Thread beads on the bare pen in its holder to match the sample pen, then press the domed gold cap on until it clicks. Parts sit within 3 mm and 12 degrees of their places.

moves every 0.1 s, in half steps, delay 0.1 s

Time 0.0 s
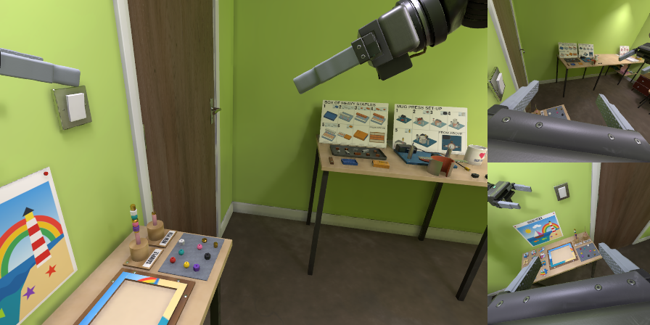C522 R524505349421552532537499593110e631471359 L440502343558524578578509438110e398526243

hold
R506512506 L510500498
R516530516500502498500 L528500493
R529556529498506496500 L544500491
R541578541498508496500 L554498491
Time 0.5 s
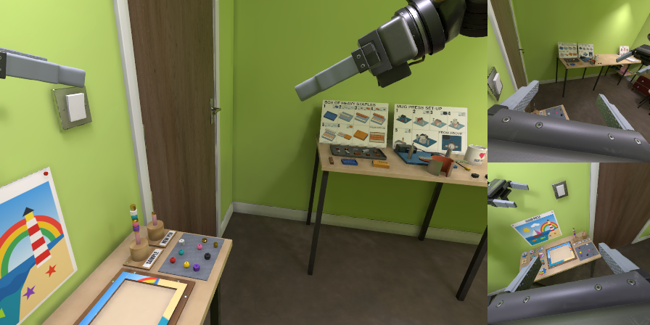C522 R527510352422554533538499592110e633475359 L444503342558524578578509438110e398527243

R549594547496508496500 L558498491
R551600551496508496500 L558500489
R553602553496508496500 L556500487
R553602553498508494500e566584479 L554500487
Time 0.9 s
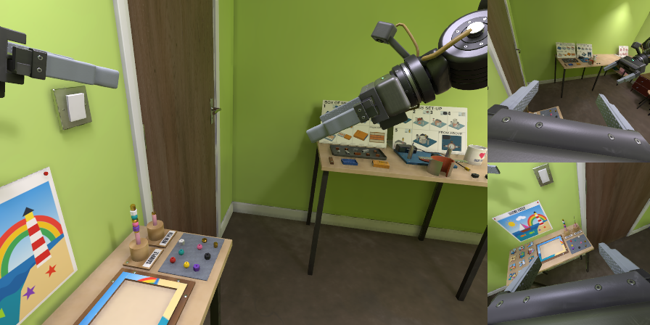C522 R536529362426557535543500590110e645494359 L455502340558524578578509439110e399529245

R553602551498508494500e567574471 L552500489
R551602551498508494500 L546500491
R551602551496508496500 L530500493
R551600551498510496500 L514500496
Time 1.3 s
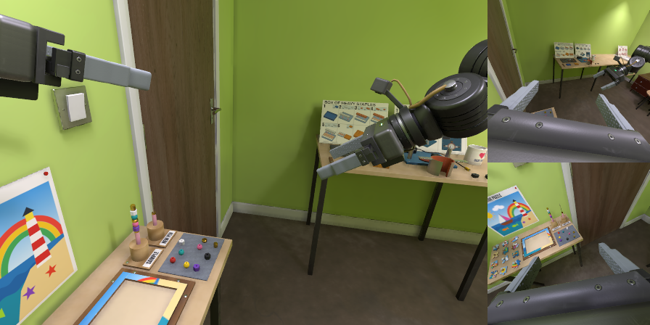C522 R546549372430560538548500588110e657508353 L464502338558524578578509439110e401529248

R553602553498510496500
R551600551498508494500
R553604553496508494500
R551600551496508496500
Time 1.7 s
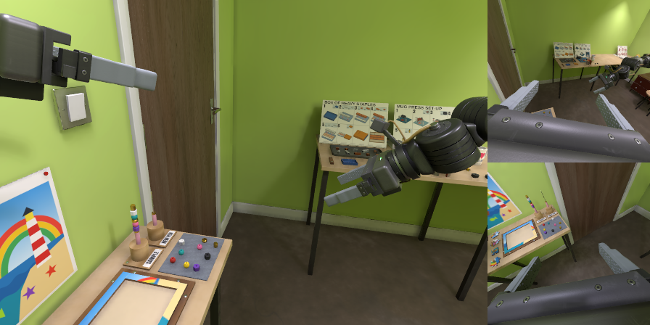C522 R556570382434564541553500585110e664517346 L464502338558524578578509438110e401529248

R551600551498510496500e516528482
R549594547498508496500e506526488
R541578539498506496500e502518494
R531560529498506496500e500518496
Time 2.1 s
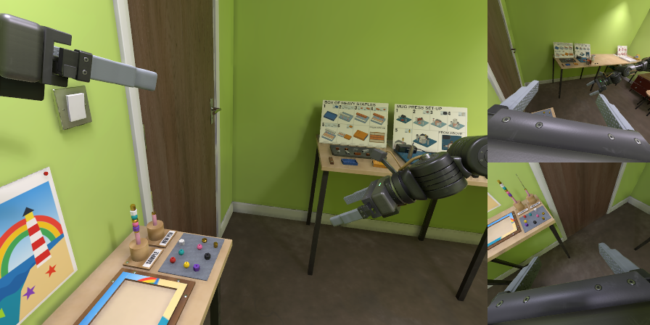C522 R566588391439566542557500582110e666522344 L464503338558524578578509438110e401529248

R516534518e498508500
Re498506500
hold
R500498500
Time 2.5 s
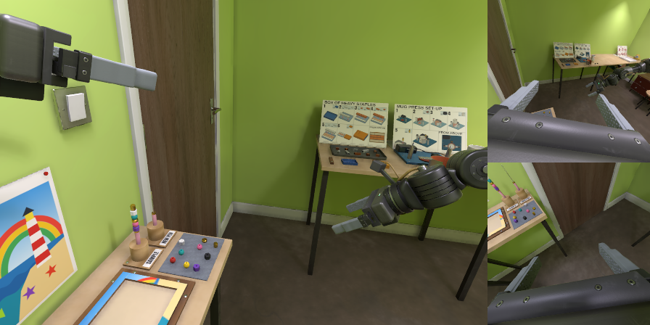C522 R568593394440567543558500581110e666524343 L464502338558524578578509438110e401529248

hold
B500500501
B501500510
B503500525
R496500498 B505500542
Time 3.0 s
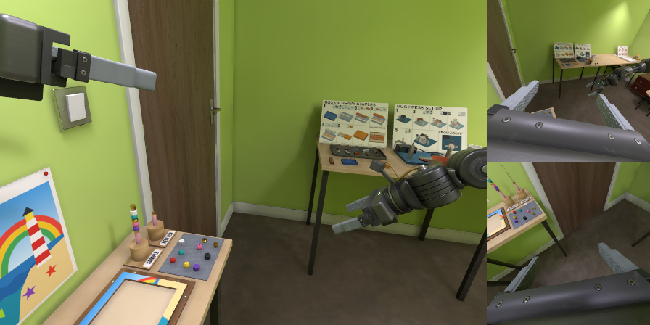C522 R566593394439567543557500582110e662524347 L463502337557524578579509440110e400529244

R492500498 L494502498 B507500555
B508500566
L496500496 B509501571
R498498500 B509501573
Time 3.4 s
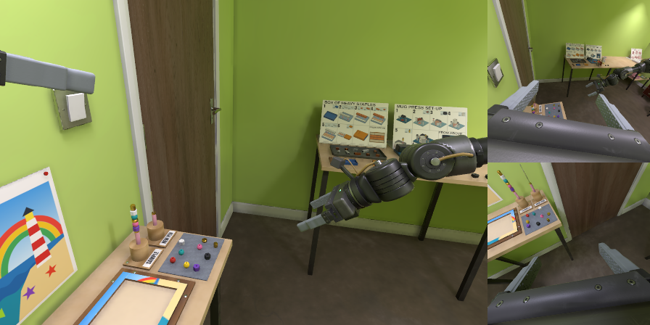C522 R536593396433567532543500590110e638524368 L445503323543524587588509454110e398529219

B508501568
B507500561
R504500500 B506500551
L502500502 B505500536
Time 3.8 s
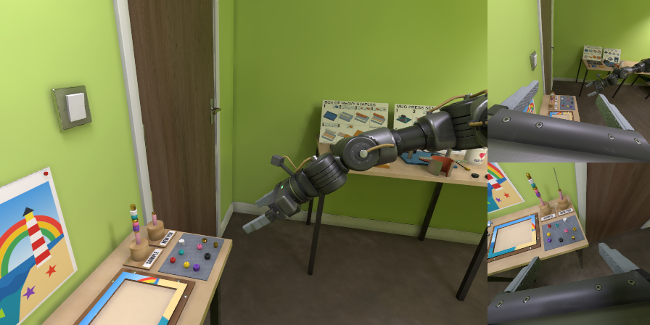C522 R503593393428567519525500597110e610524383 L427502303526524593595509471110e401529194

B502500519
R504500502 L504498504
R506500502 L506498504
hold
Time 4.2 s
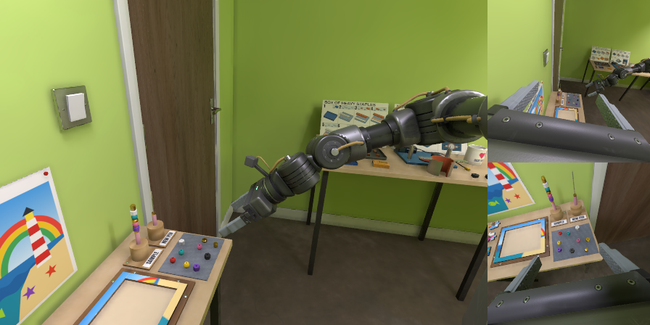C522 R495593391428567515520500598110e605524386 L423502297521524595597509476110e402529190

hold
hold
hold
hold
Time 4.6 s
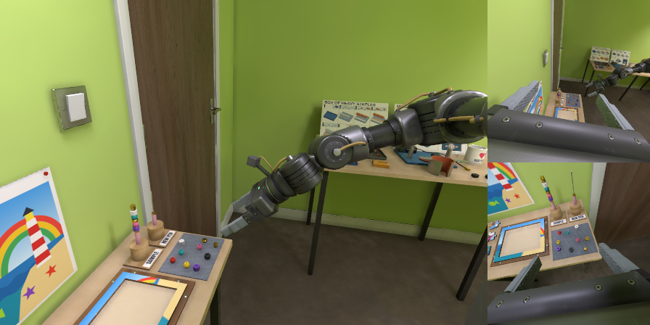C522 R495593391427567515520500598110e605524385 L424503298521524595597509476110e402529190

R500502498500502500460
R488508492498506498460
R474518485498514494460
R456530475496524490460
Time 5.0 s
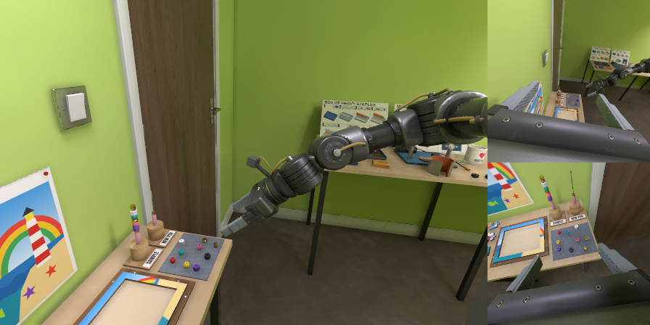C522 R494594390428568516523501597092e602525386 L424502298521524595597509476110e402529190

R445542469494530488460
R437550465494534486460
R439552467494536486469
R446554475494536486500
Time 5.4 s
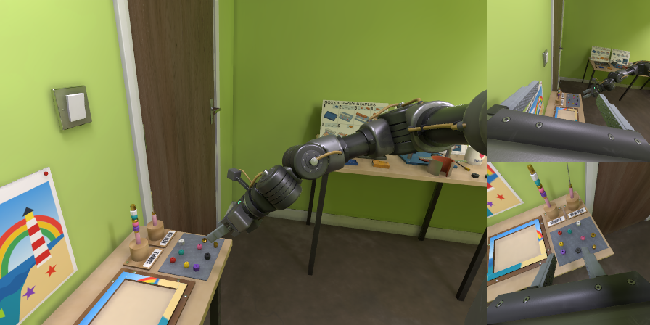C522 R483602384439574527542501591034e582534387 L424502298521524595597509476110e402529190

R458554487494534488500
R474550499496526490500
R486540504498518492500
R496524504500510494500
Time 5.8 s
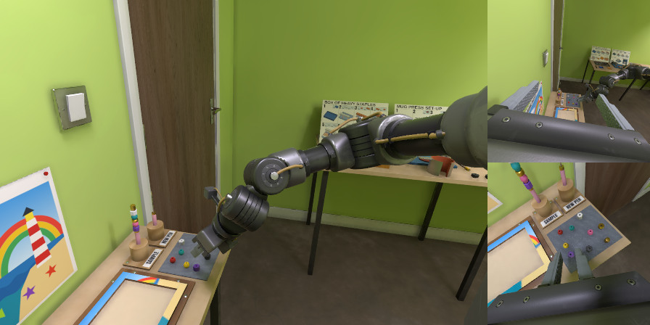C522 R476612382451579536560501580025e567540384 L424503298521524595597509476110e402529190

hold
hold
hold
hold
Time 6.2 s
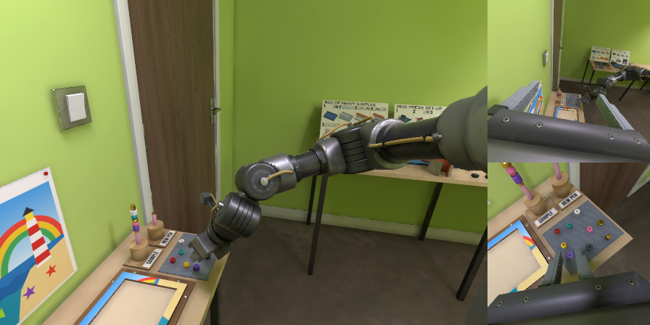C522 R475614382453580537562500578025e565540384 L424502298521524595597509476110e402529190

hold
R494516506500498500500
R488532510500496500500
R488542508
R490534506
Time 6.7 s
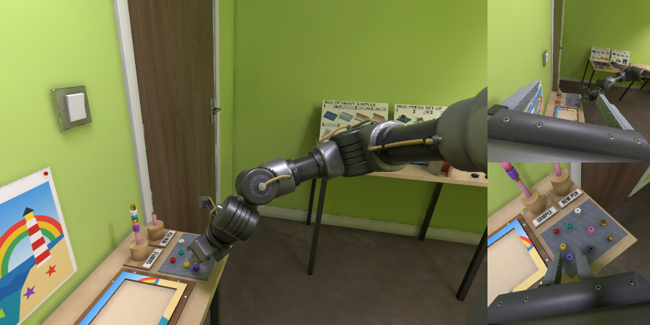C522 R474619384453580537561499579025e564542383 L424503298521524595597509476110e402529190

R496530502498498502500
R498524500
R502516500
hold
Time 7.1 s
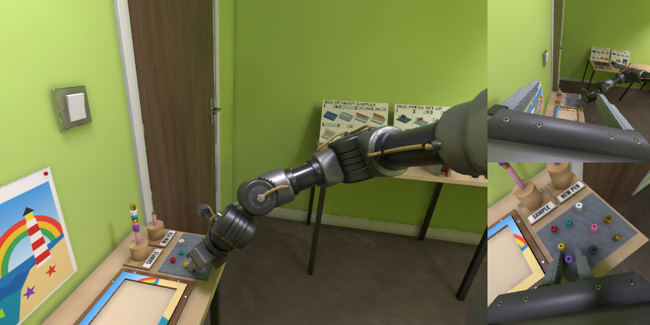C522 R473624384452580535560501580025e564545381 L424502298521524595597509476110e402529190

hold
R500498500502500500475
hold
R500500500500500500500
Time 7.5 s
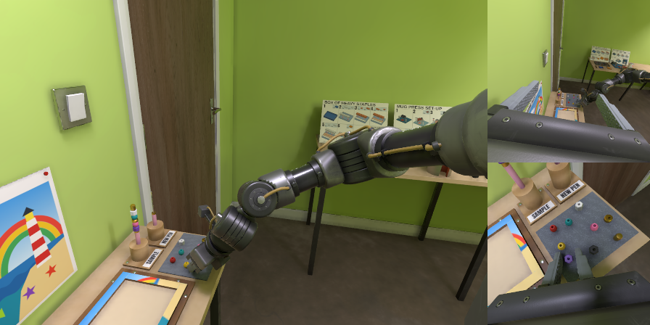C522 R473624384452580536560500580015e564545381 L424503298521524595597509476110e402529190

hold
R500500500
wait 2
R500478500
R498456502e496472512
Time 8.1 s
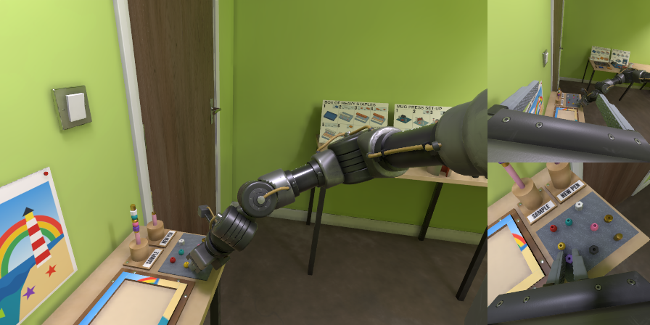C522 R473624384452580536560500580015e564544382 L424503298521524595597509476110e402529190

R488430516500494500500
R477420532500486498500
R463416551500480498500
R455422565500474500500
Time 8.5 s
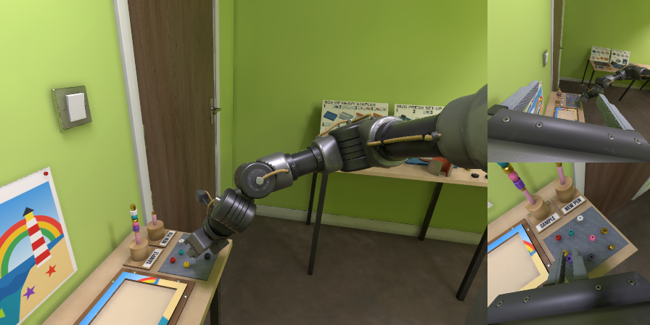C522 R470611388450580533555500583015e563535385 L424502298521524595597509476110e402529190

R451424573500472500500
R451426573500470500500
R449424571500472500500
R451426569500472500500
